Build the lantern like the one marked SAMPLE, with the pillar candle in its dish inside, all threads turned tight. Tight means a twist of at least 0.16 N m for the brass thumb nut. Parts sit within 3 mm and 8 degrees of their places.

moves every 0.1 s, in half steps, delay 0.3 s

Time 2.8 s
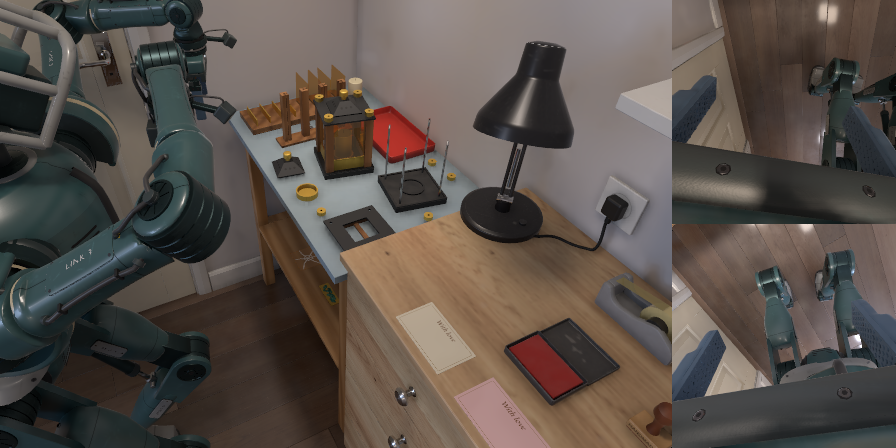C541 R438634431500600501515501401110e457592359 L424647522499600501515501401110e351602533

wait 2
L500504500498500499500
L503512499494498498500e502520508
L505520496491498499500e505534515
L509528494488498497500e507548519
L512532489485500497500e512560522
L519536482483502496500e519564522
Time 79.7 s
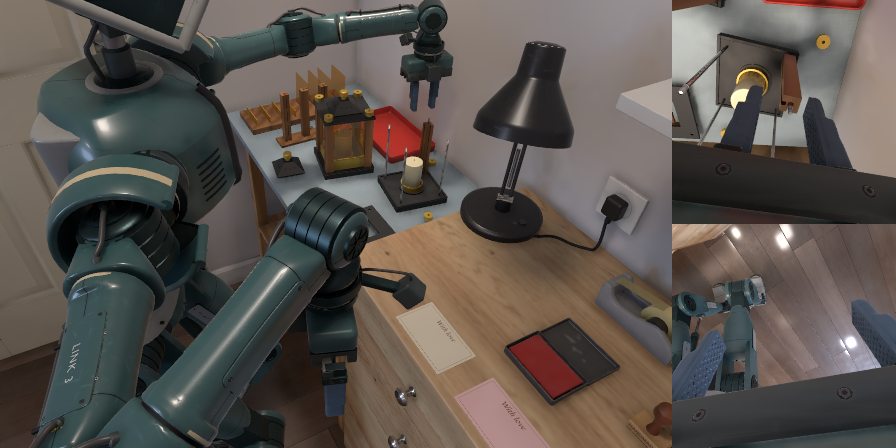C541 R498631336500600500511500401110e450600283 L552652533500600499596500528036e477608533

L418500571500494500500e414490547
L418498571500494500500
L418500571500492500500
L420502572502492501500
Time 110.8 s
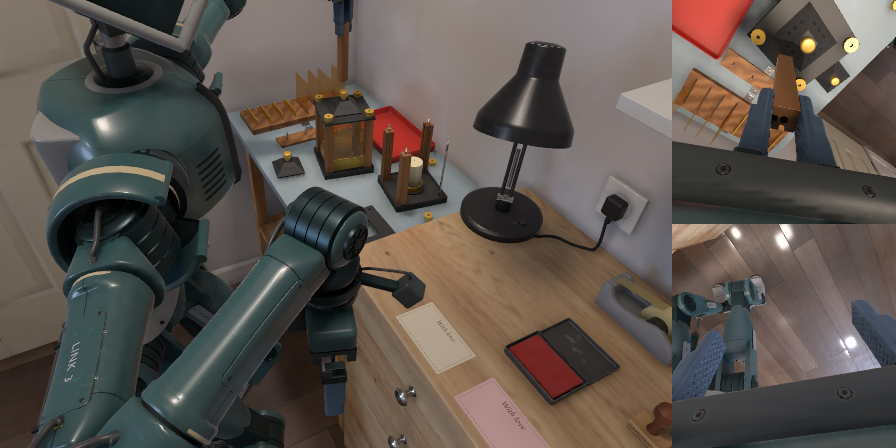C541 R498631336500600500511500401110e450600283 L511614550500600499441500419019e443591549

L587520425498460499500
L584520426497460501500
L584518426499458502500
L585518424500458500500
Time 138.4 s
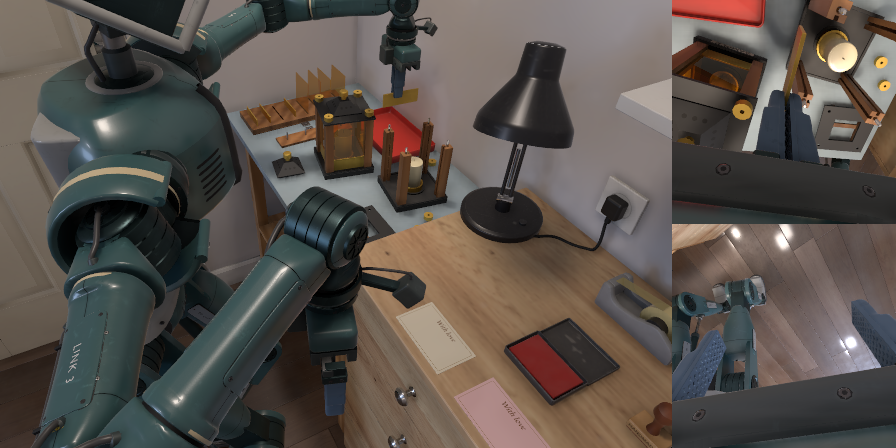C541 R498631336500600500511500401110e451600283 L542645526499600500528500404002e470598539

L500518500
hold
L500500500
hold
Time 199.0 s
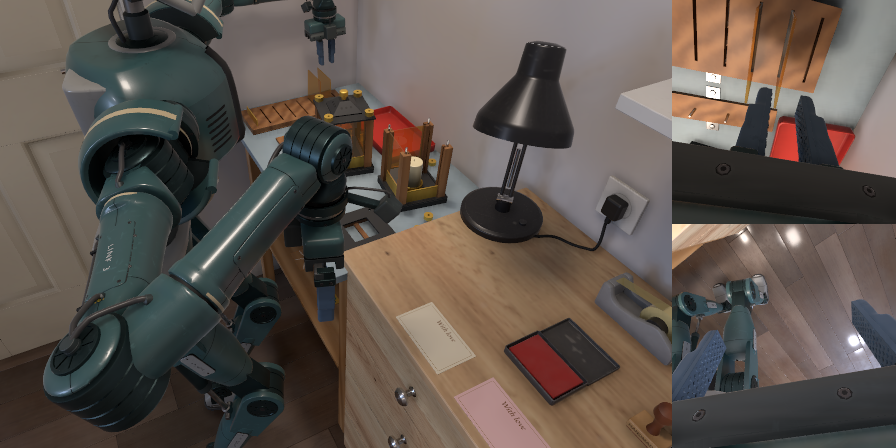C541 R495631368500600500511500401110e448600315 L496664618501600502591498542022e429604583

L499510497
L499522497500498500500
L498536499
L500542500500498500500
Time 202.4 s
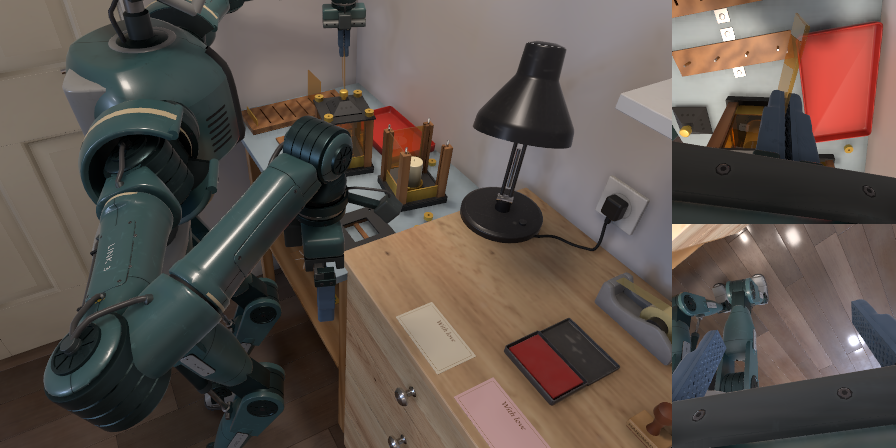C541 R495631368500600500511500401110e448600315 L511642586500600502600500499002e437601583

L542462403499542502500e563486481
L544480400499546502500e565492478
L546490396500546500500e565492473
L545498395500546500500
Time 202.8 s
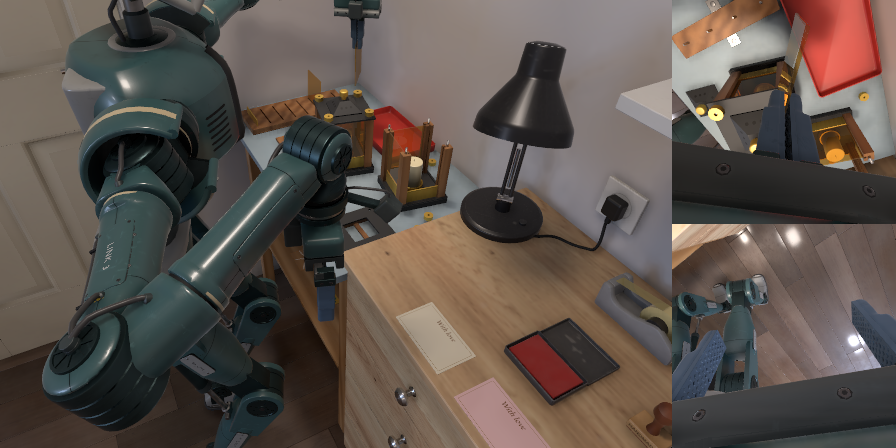C541 R495631368500600500511500401110e448600315 L519631567500600502596500471002e449599580

L545500395500546500500
L546500394499548502500
L546502396499548502500
L546502396500548500500
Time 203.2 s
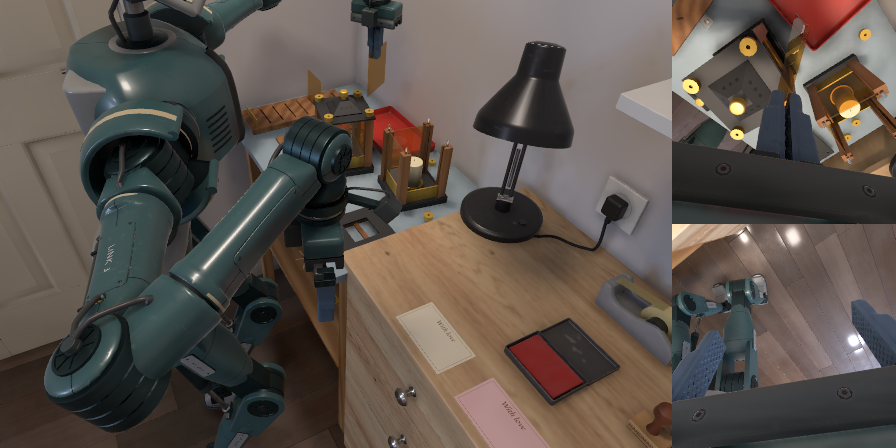C541 R495631368500600500511500401110e448600315 L529630545501600502580501441002e463597573

L546500396498546499500e568490439
L545500395498546499500e563488436
L545498395500546500500
L542498399500542500500
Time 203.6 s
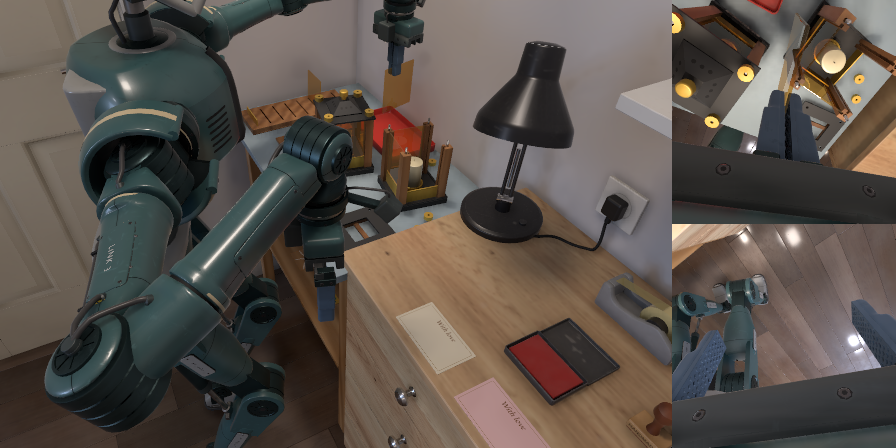C541 R495631368500600500511500401110e448600315 L539630523500600502555502417002e479596562

L541498408500534500500
L530502429
L518508454
L508520481498496499500
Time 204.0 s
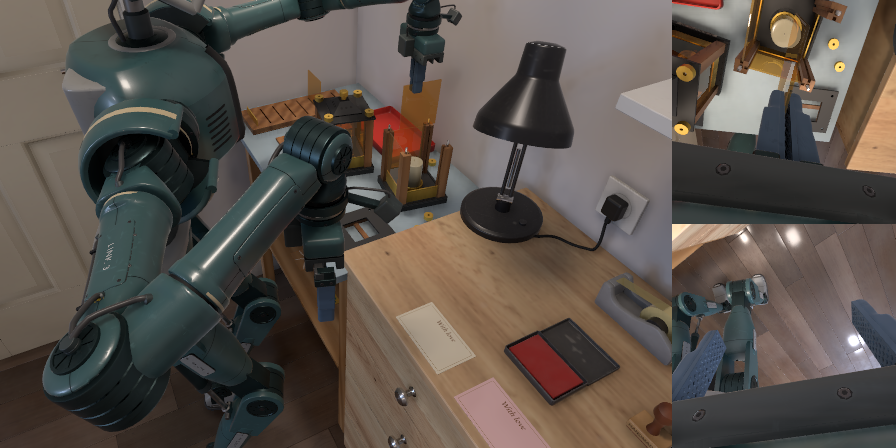C541 R495631368500600500511500401110e448600315 L548630502500600502528502404002e491595546

L503526495
L500520500
hold
hold
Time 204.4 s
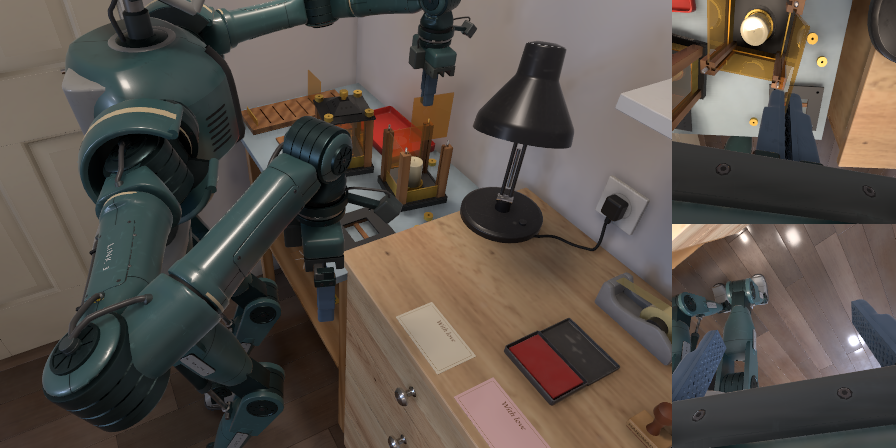C541 R495631368500600500511500401110e448600315 L551633496500600502527502404002e494596541

hold
L500502500
L502506501
L502512501501500498500
L499512502
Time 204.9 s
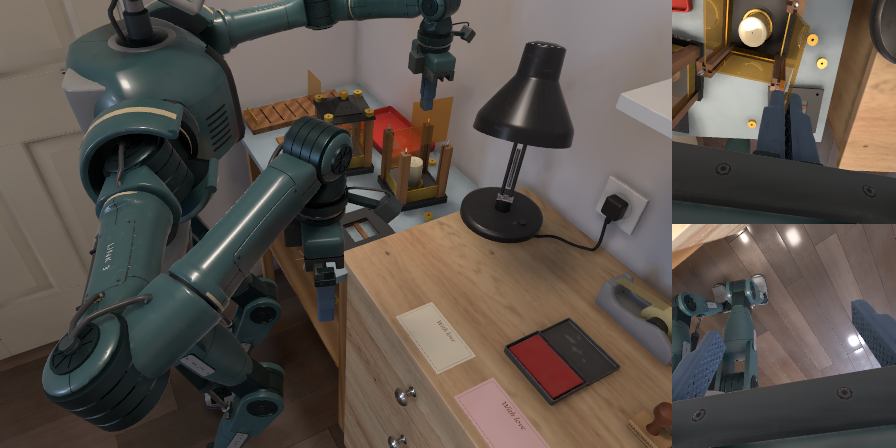C541 R495631368500600500511500401110e448600315 L551634496500600502527502404002e494597541

L499512502
L500510500
L501510498
L500508500
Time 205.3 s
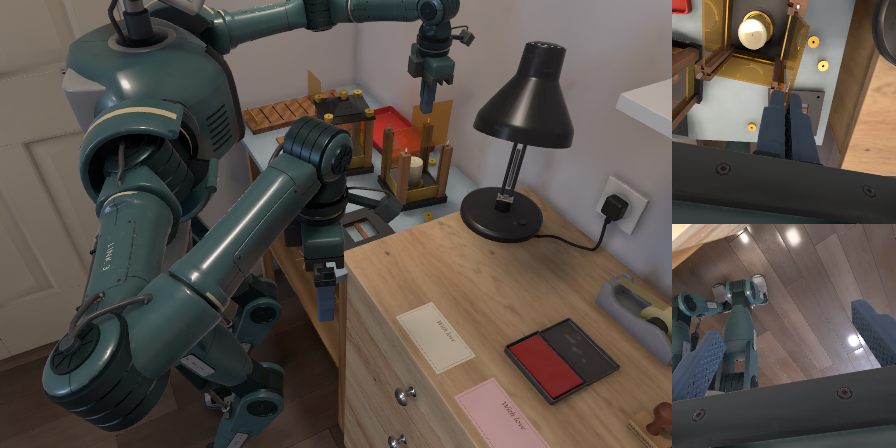C541 R495631368500600500511500401110e448600315 L551637497501600502528502404002e493598542

L500508500
L500508500
L500508500
L500508500
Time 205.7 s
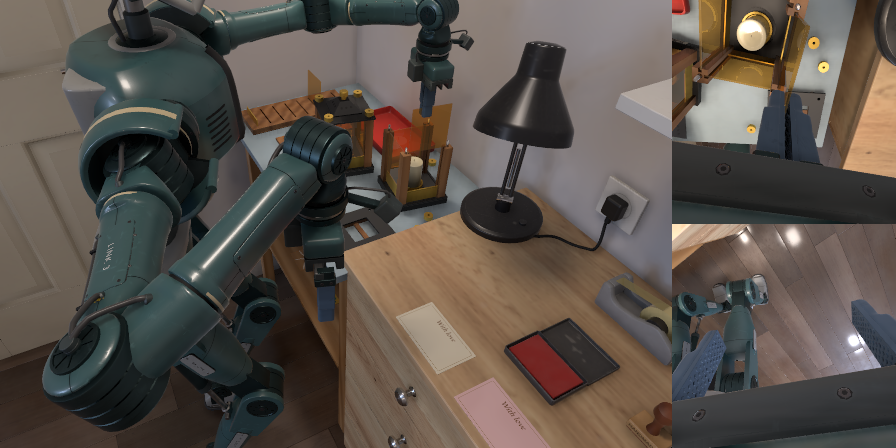C541 R495631368500600500511500401110e448600315 L551639496501600502527502404002e493599542

hold
hold
hold
L500512500e499500502
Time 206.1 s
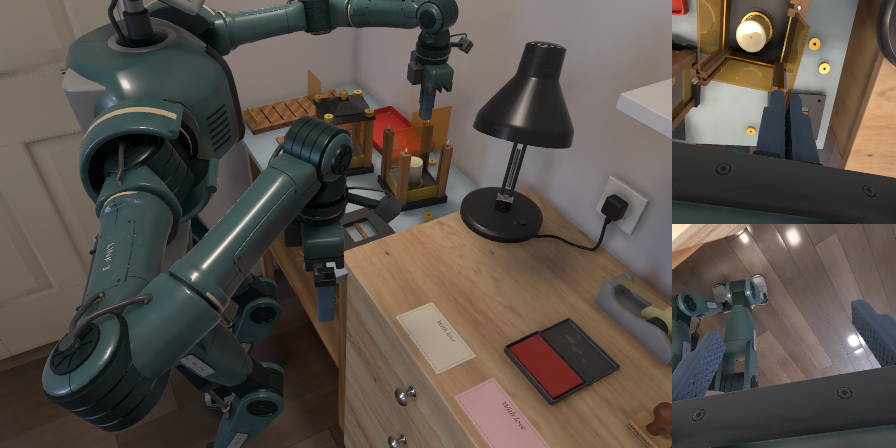C541 R495631368500600500511500401110e448600315 L551640497501600502527502404002e493600542

L500526500e501506503
L500548500e499516504
L500566500
L498576499
L500574500
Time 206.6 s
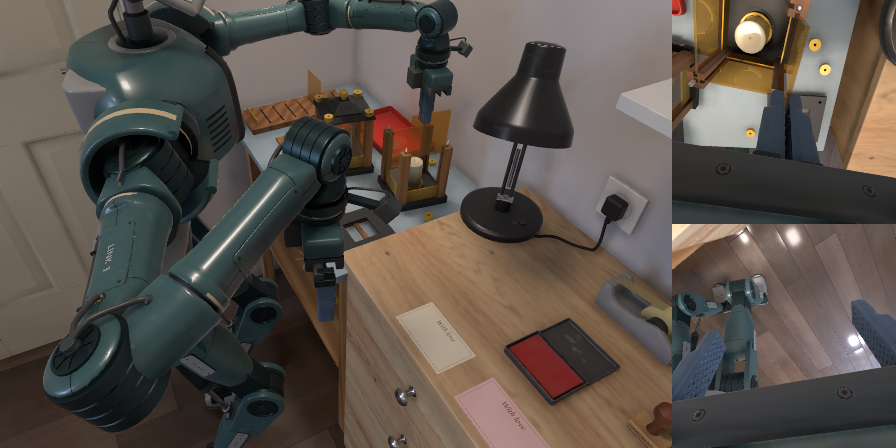C541 R495631368500600500511500401110e448600315 L551644496501600502527502404002e493601543

L500566500501500498500
L500554500
L500538500
L500524500
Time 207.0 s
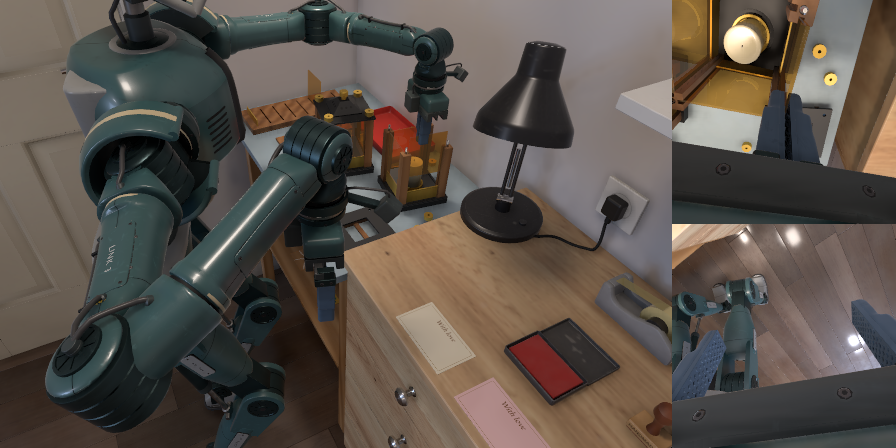C541 R495631368500600500511500401110e448601315 L551659496501600502527502404002e493609543

L500510500
L500504500
hold
hold
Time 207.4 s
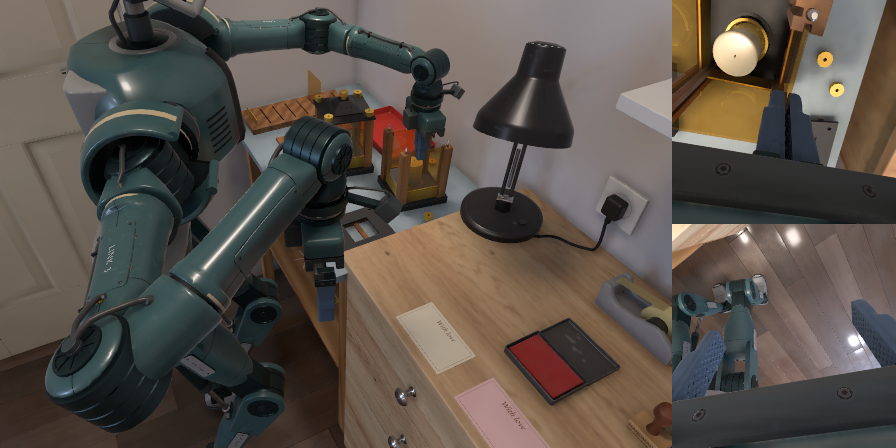C541 R495631368500600500511500401110e448601315 L551667496502600503527502404002e492612543

L500500500
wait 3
L500500500500500500511
hold
hold
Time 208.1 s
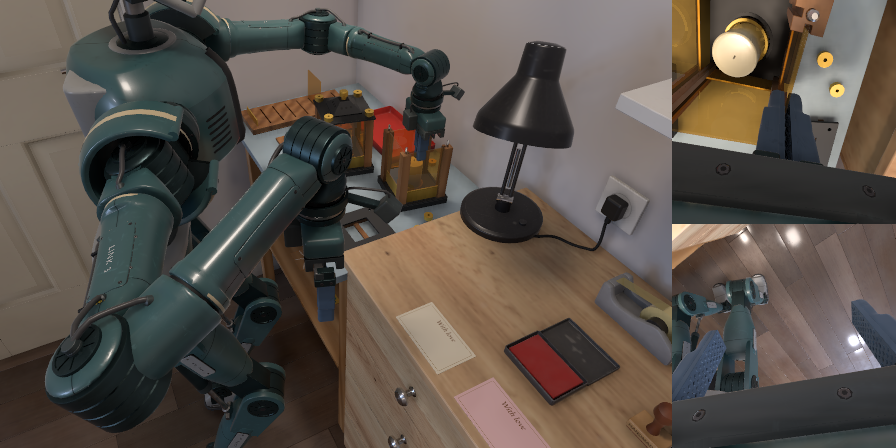C541 R495631368500600500511500401110e448601315 L551667496502600503527502404002e492612543

hold
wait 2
L500488500
L500474500
L499454502
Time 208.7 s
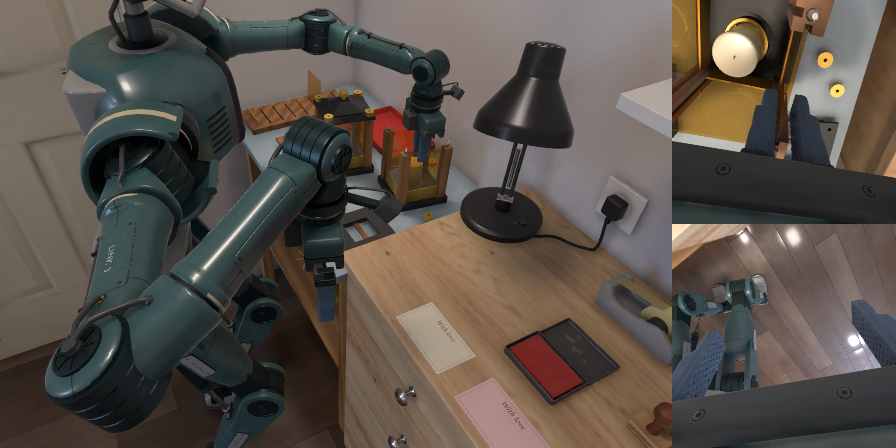C541 R495631368500600500511500401110e448601315 L551667496502600503527502404013e492612543

L494440506500498500505
L481444526500490500500
L464456548500482500500
L448468569502474501500
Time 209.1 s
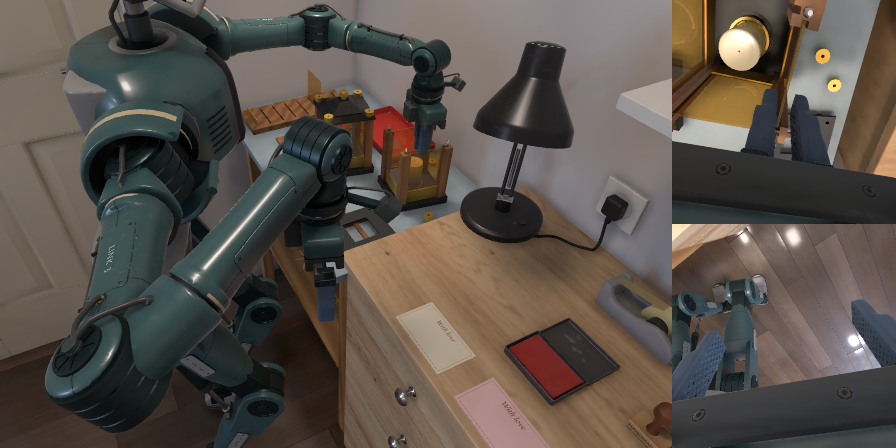C541 R495631368500600500511500401110e448601315 L551660497502600503527502404013e492610543

L439470579500472500500e445486574
L436468583500470500500e432484578
L437468585500470500500e430486571
L435470584499470502500e428490563
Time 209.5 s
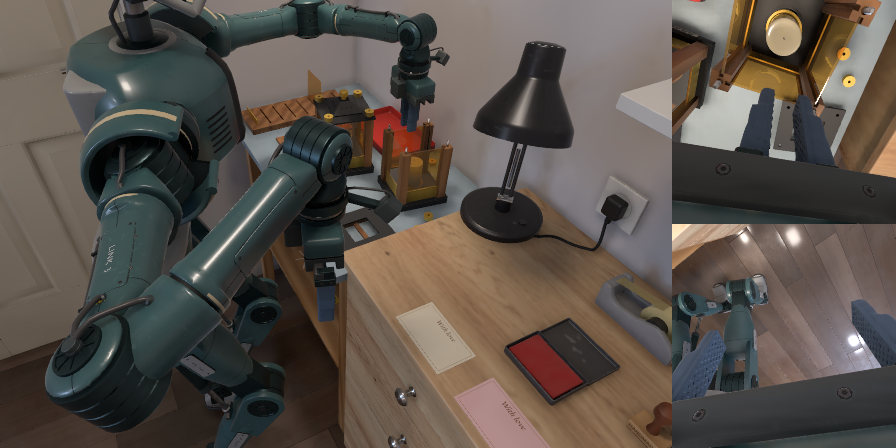C541 R495631368500600500511500401110e448600315 L541650509502600503543502410018e483605557

L435470584499468502500e424488558
L435468584502468501500
L435468584502470501500
L438470584500470500500
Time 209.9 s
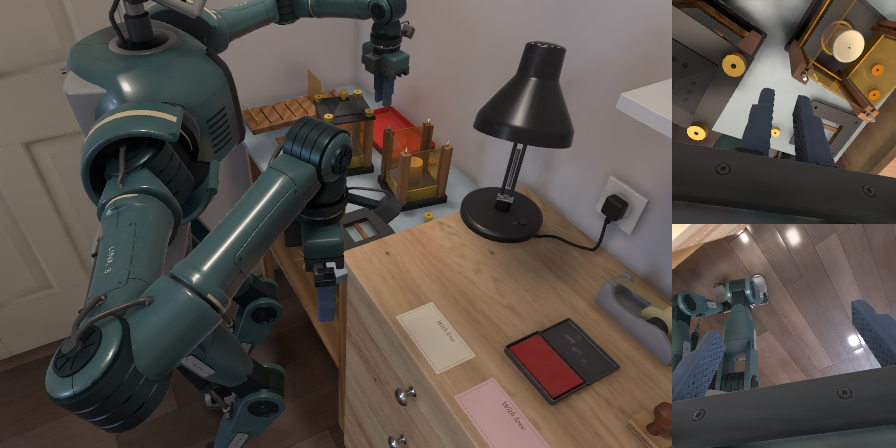C541 R495631368500600500511500401110e448601315 L529645525501600502560501420018e472603568

L438470584500470500500
L439472579500470500500
L444474571500474500500
L461480553500480500500
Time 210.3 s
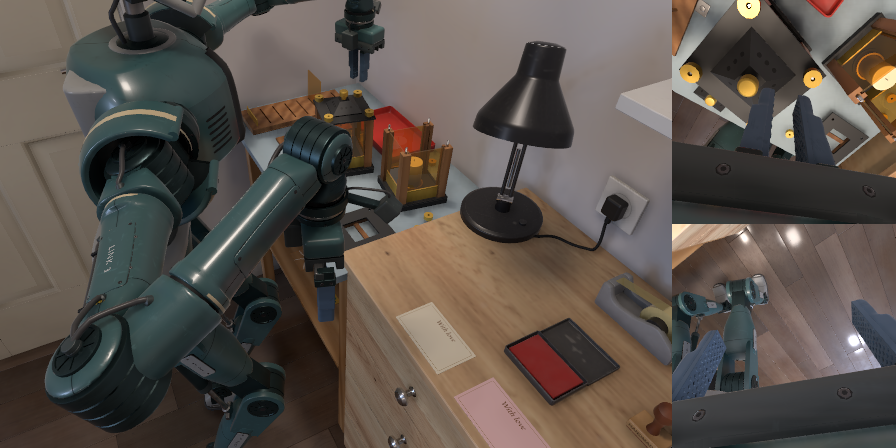C541 R495631368500600500511500401110e448601315 L513637544501600503578501437018e450601579

L475486534502488501500
L490494515
hold
L500500500500500500500
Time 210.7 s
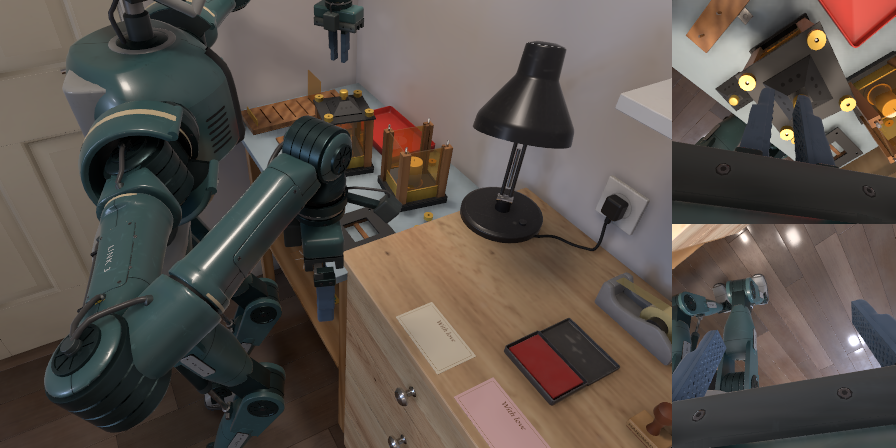C541 R495631368500600500511500401110e448601315 L505633555501600503586500449018e439600582

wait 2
B501496503
B503489509
B505481516
B507475522
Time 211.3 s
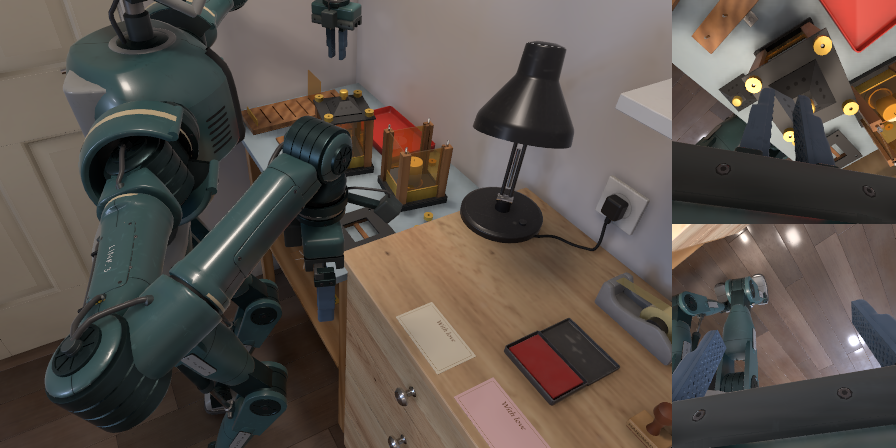C541 R495631368500600500511500401110e449601315 L504633556501600503587500450018e437600582

B508470526
B509467529
B510466529
B509468528
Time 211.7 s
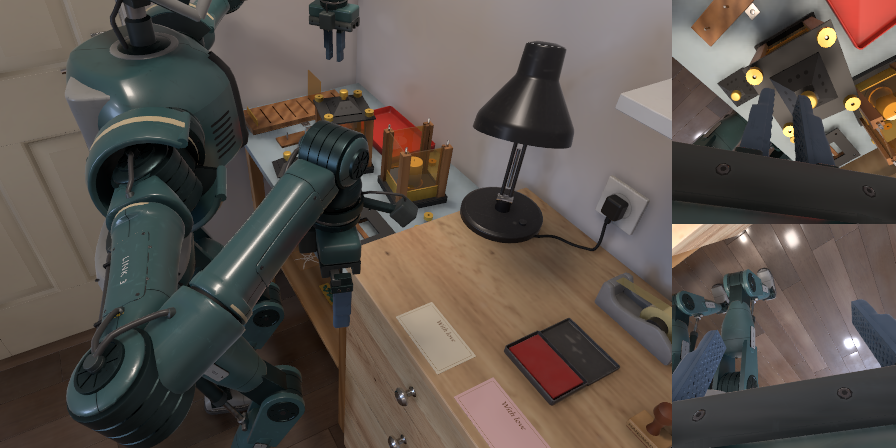C541 R502631364500600500516500401110e460601308 L501633552501600503589500455018e433600574

B508471526
B507475522
B505481516
B503489510
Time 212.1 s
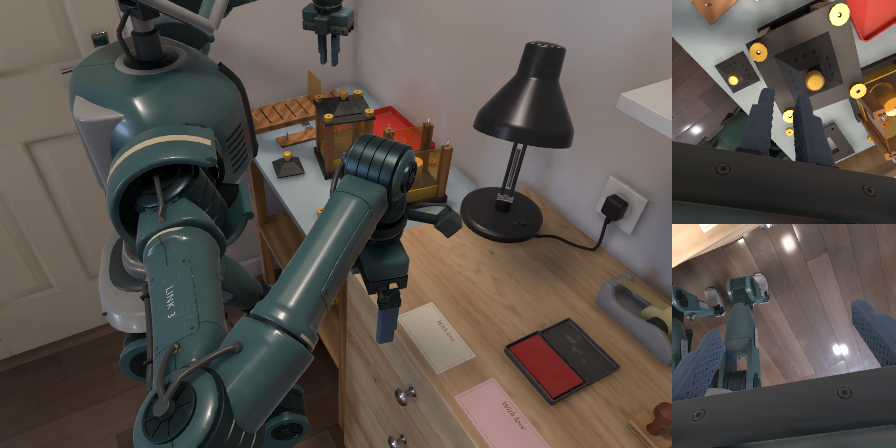C541 R515631358500600500524500403110e477601299 L498633545501600503593501462018e428600562

hold
hold
hold
hold
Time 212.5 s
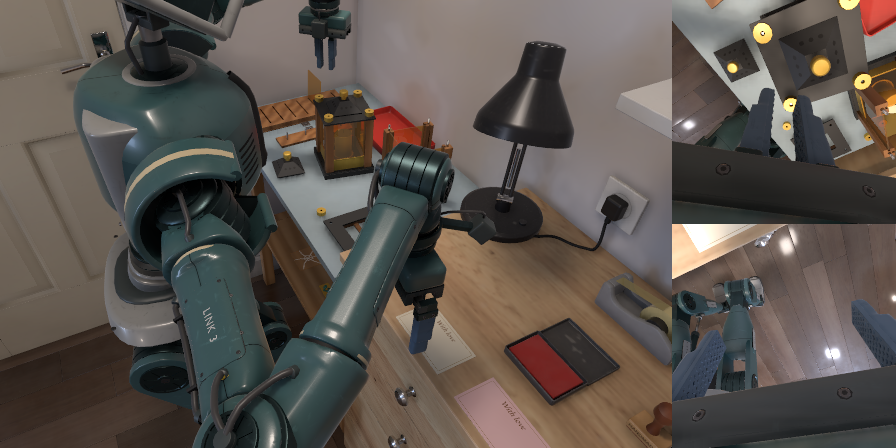C541 R521631355500600500528500404110e484601295 L497633542501600503594501466018e426600556

hold
R500504500 L500504500
R500514500e500516500 L500516500e500516500
R500532500e500532500 L500532500e500534500
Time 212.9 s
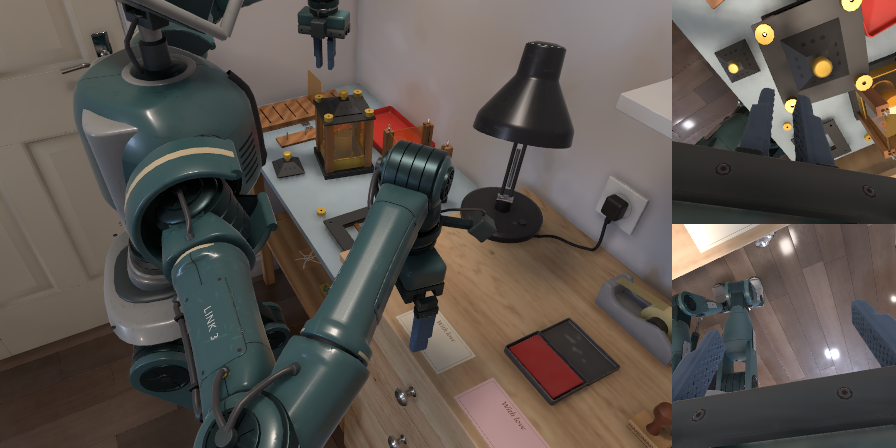C541 R521631356500600500528500404110e484601295 L496633542501600503594501466018e426600557

R500544500e500542500 L500542500e500542500
R500544500e500542500 L500544500e500542500
R500536500e502540501 L500536500e500538500
R500518500e502524501 L500518500e502524501
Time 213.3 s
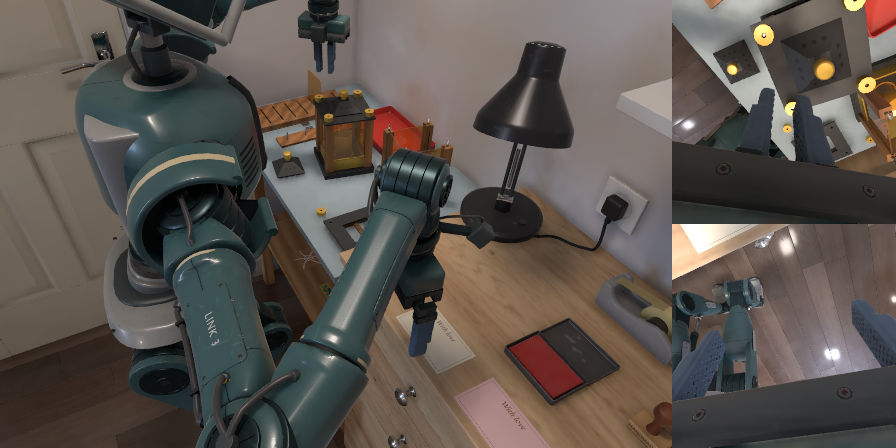C541 R521636356500600500528500404110e484606295 L496637542501600503594501466018e426606557

hold
L500500500
hold
R500502500
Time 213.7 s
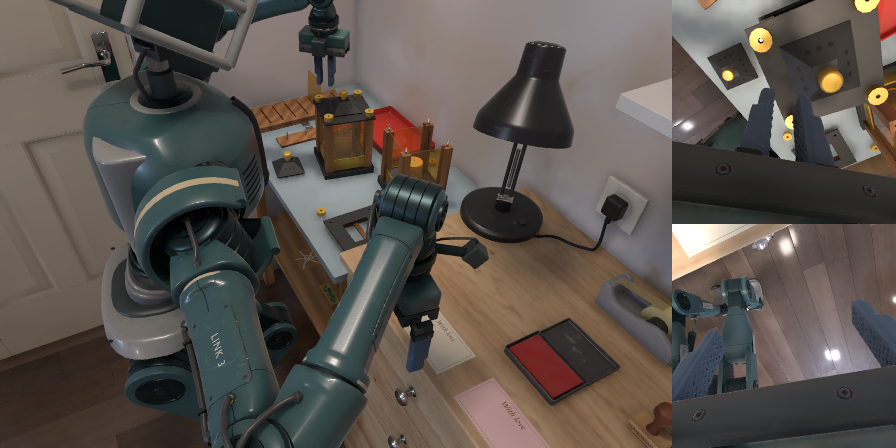C541 R521642356500600500528500404110e484611295 L496643542501600503594500466018e426611557

hold
L493506507500498500500
L482512517500494500500
L464524534500486500500
L448536547500478500500
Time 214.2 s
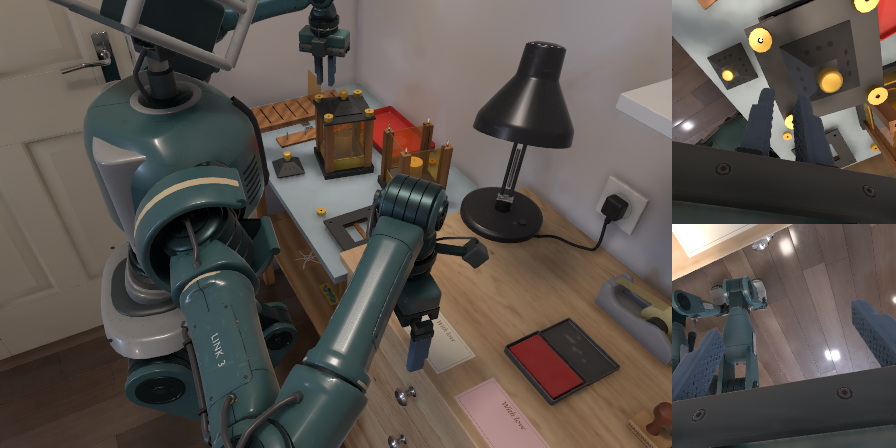C541 R521642356500600500528500404110e484611295 L496643542501600503594501466018e426611557

L435546560500474500500
L430548567501472498500
L427550567501470498500
L427550567500470500500
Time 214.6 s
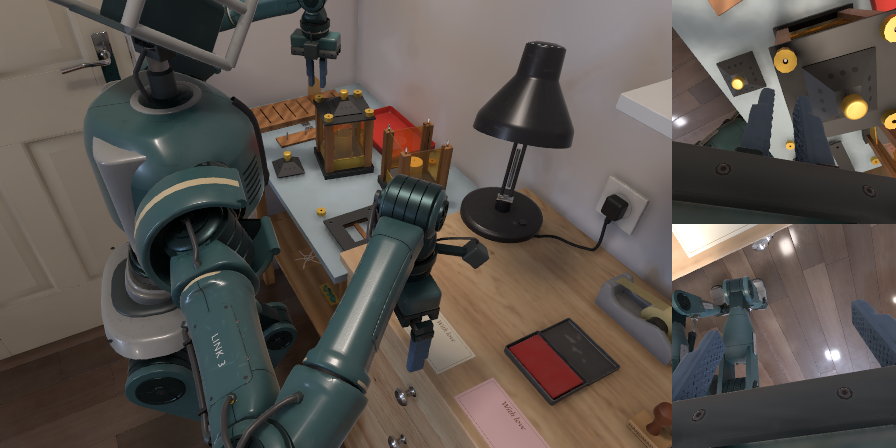C541 R521642356500600500528500404110e484611295 L488649550500600503597500477018e413612555

L426550569498472499500
L426548569499472497500e440496475
L426548569501470498500
L429550568500470500500
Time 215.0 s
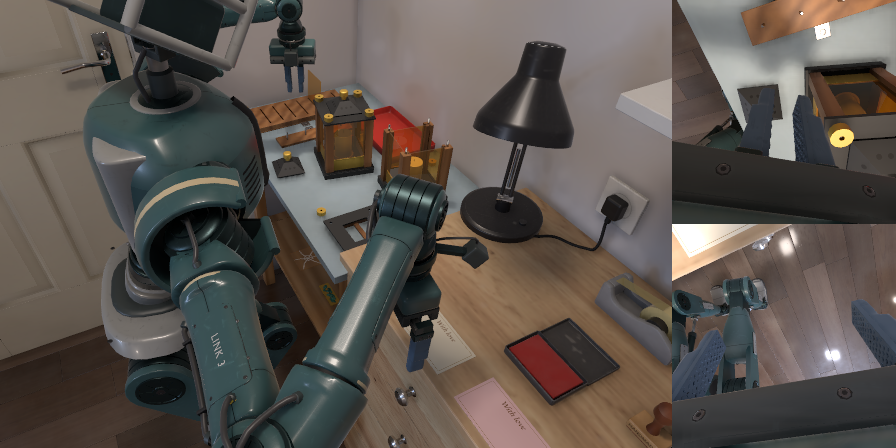C541 R521642356500600500528500404110e484611295 L473660564500600503600500498018e397610550

L427552567500470500500
L427550567500472500500
L431546565501472498500
L436544561501474498500
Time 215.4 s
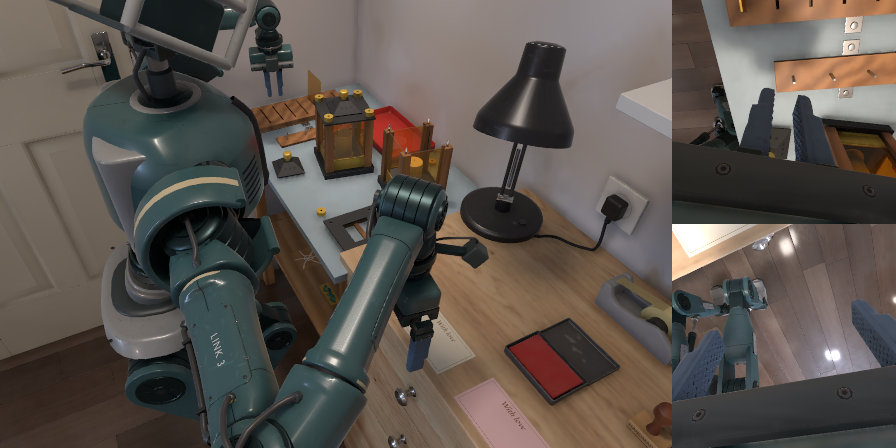C541 R521642356500600500528500404110e484611295 L457670578501600502598499519018e388609546

L451534546500480500500
L466522530502488501500
L483510515502494501500
hold
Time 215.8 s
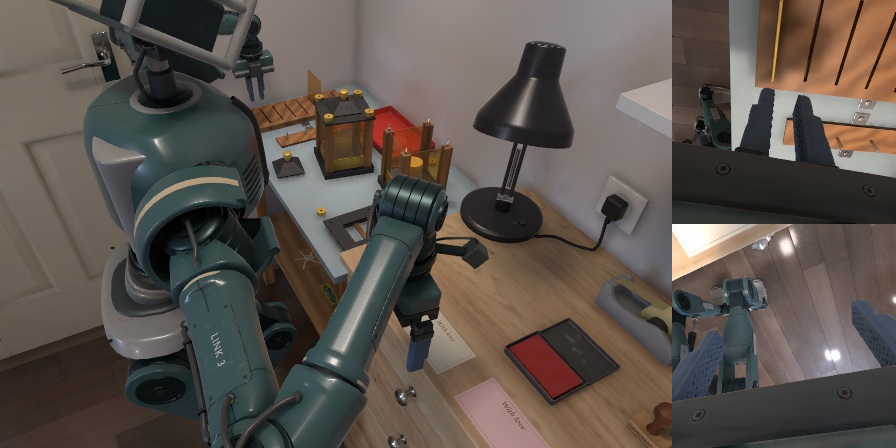C541 R521642356500600500528500404110e484611295 L443680591501600502593498538018e385608544

hold
hold
L504510498
L503522495
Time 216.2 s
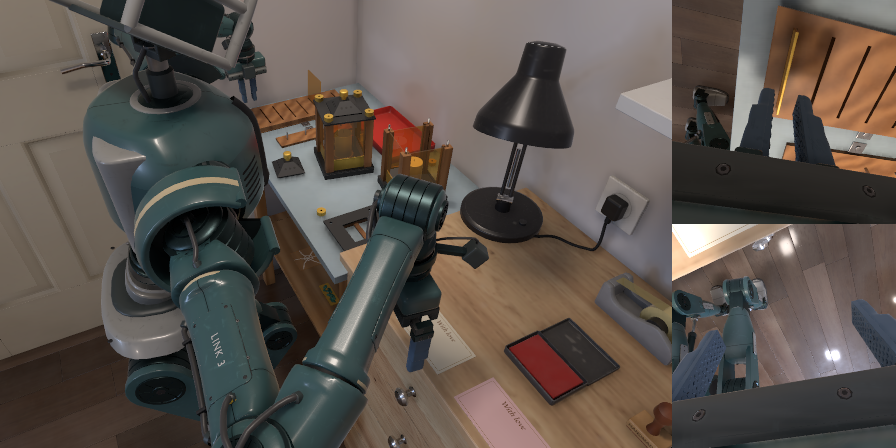C541 R521642356500600500528500404110e484611295 L439682594500600503591499542018e385608544

L503538495498498499500e503508502
L504546493e507510504
L505546496
L502540497
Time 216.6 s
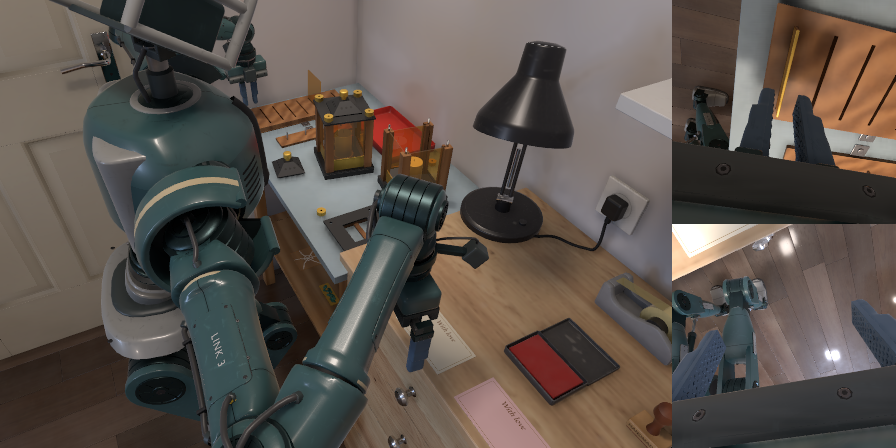C541 R521642356500600500528500404110e484611295 L440687593501600503591498542018e386608544

L500530500
L500522500
L500512500
hold
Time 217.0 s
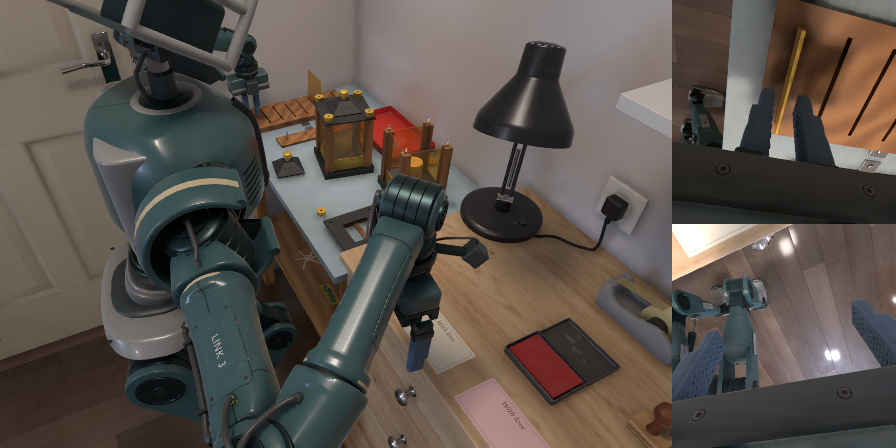C541 R521642356500600500528500404110e484611295 L440695592501600502591498542018e388609546

hold
L500500500500500500482
hold
hold
hold
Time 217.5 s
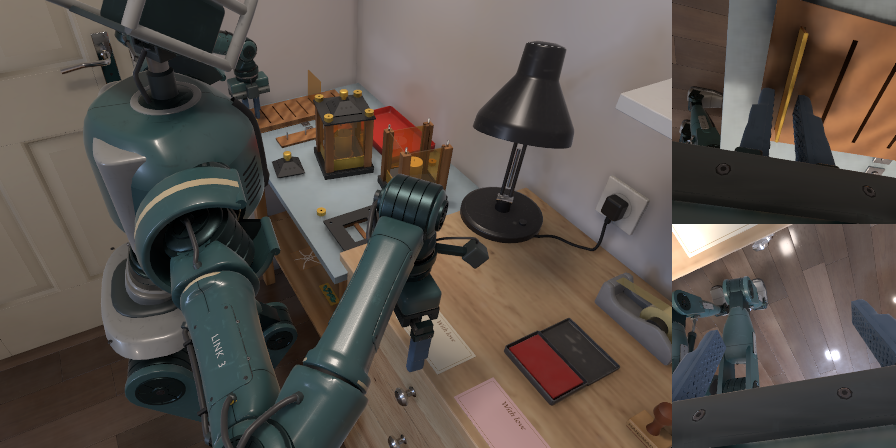C541 R521642356500600500528500404110e484611295 L440696592501600502591498542018e389610546

hold
hold
hold
hold
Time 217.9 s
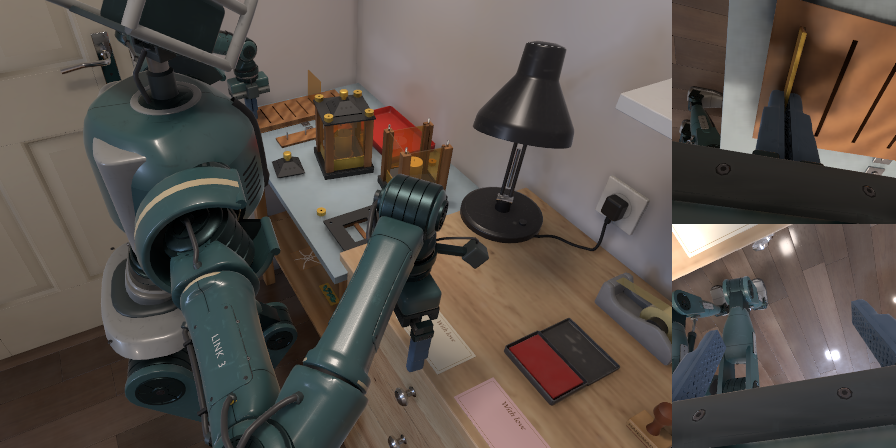C541 R521642356500600500528500404110e484611295 L440696592501600502591498542002e389610546

L500486500
L500470500
L502456497500502500500
L510448492500508500500
L532446480502526501500
L553448466502542501500
L571446453502554501500
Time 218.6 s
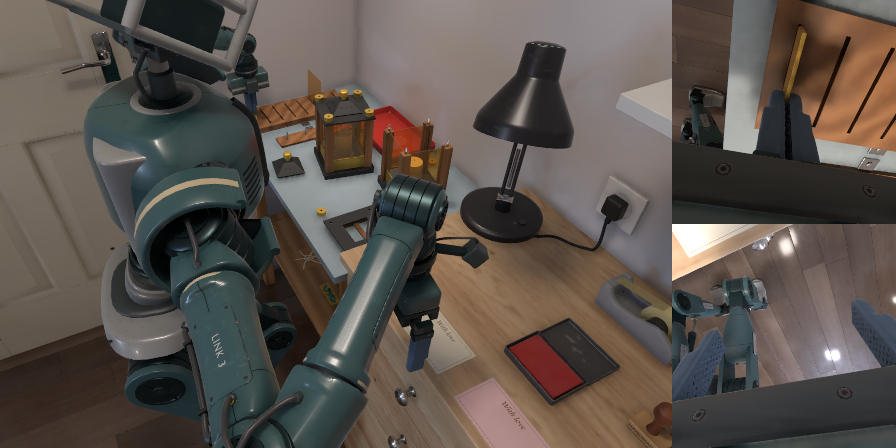C541 R521642356500600500528500404110e484611295 L441690592501600502591498541002e386608545

L576442449499560502500
L579440449499562502500
L581440450499562502500
L581440450502562501500
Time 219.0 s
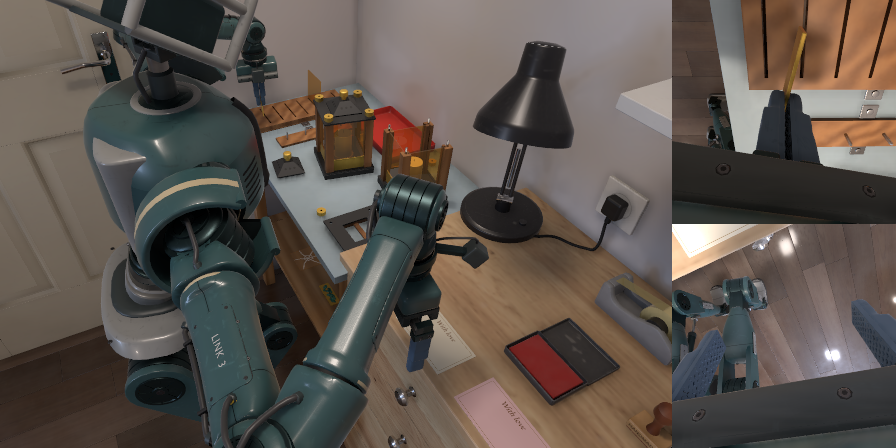C541 R521642356500600500528500404110e484611295 L452678585501600503599499511002e389608546

L580440447502562501500
L579440449500562500500
L579440449499562502500
L579440449501562503500
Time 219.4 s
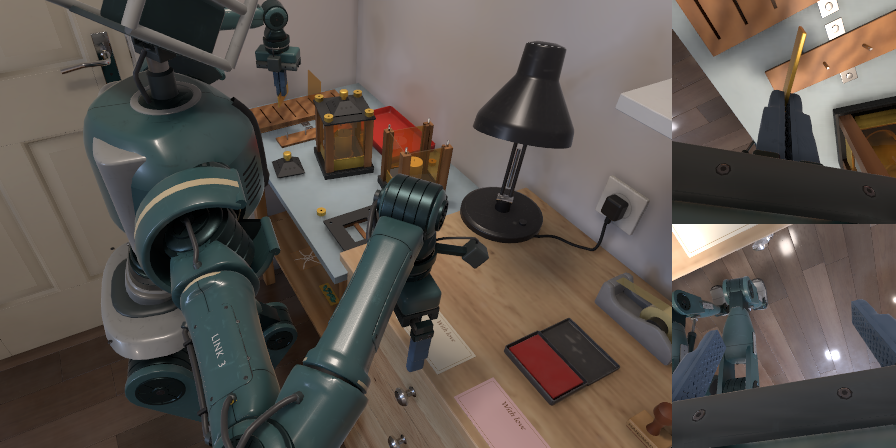C541 R521642356500600500528500404110e484611295 L469666574501600503594500466002e399610551

L580440447502562501500
Re500498500 L583444447500564500500e589496513
L584448448499566502500e591490507
L585452446502566501500
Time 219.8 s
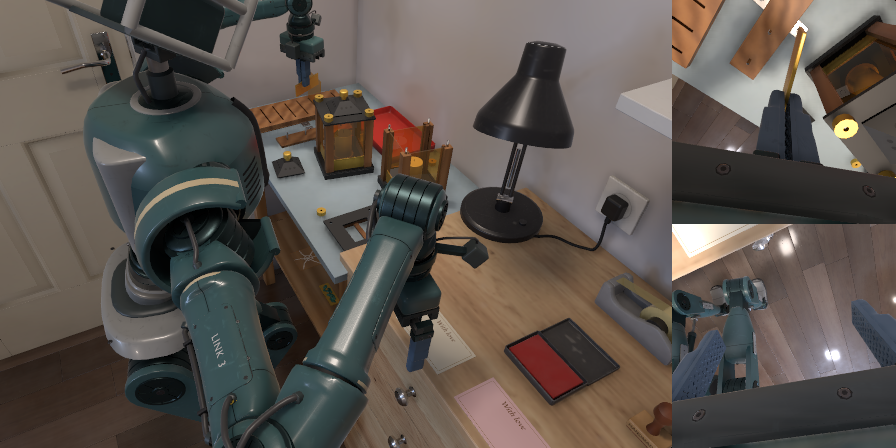C541 R521642356500600500528500404110e484611295 L486653564500600503570502429002e415612556

L587458444502568501500
L590468442500570500500
L593480441500572500500
L594494440500572500500
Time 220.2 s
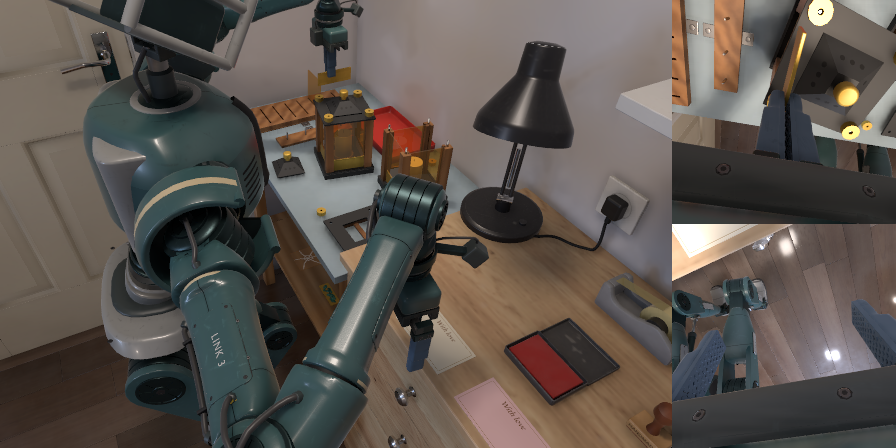C541 R521642356500600500528500404110e484611295 L504642553500600503529503404002e435610556

L594504440500572500500
L594512440500574500500e589492463
L594514440502574501500e587490454
L594514440503574499500
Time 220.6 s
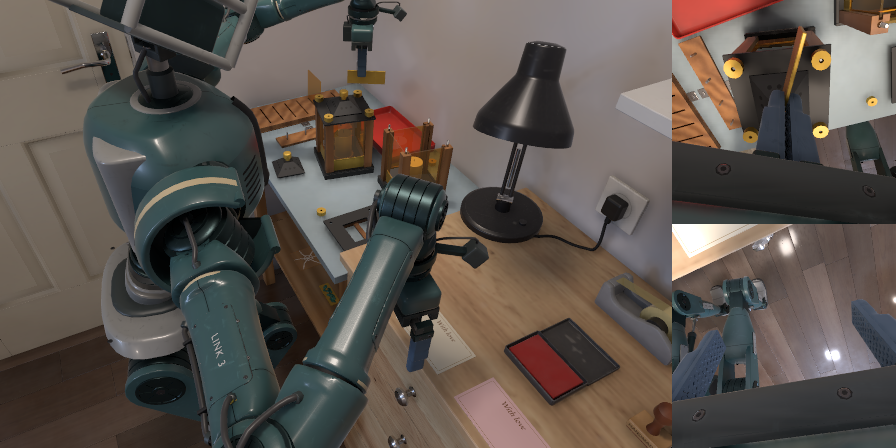C541 R521642356500600500528500404110e484611295 L524638541500600502478502403002e456609551

L594514440501574498500
L593512441500574500500
L589516444500570500500
L575524451501558498500
